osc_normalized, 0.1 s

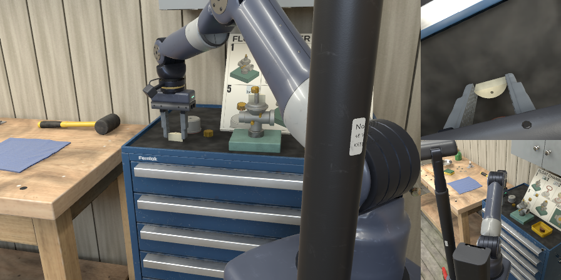R 658 91 22, 1 -1 -100, 67 75 0, 42. Base. Camera -320 378 366, 87 -35 -34, -38 -93 -2

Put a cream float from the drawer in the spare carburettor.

[0.001, -0.001, 0.022, -0.001, 0.001, -0.014, 0.31, 0.000, 0.000, 0.000]
